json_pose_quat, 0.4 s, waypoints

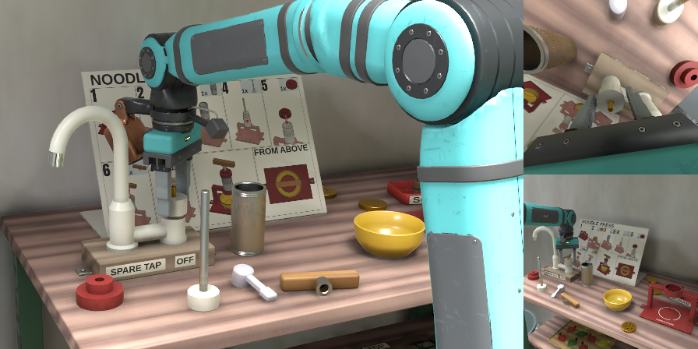R 732 -97 96, 0 -1 -100, -43 90 0, 53. Camera -227 665 515, 68 -68 -29, -70 -72 4
{"arm": {"position": [0.732, -0.097, 0.096], "rotation": [0.002, 0.220, -0.975, 0.002], "gripper": 0.053}}

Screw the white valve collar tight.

{"arm": {"rotation": [0.000, 0.198, -0.980, 0.002], "gripper": 0.014}}
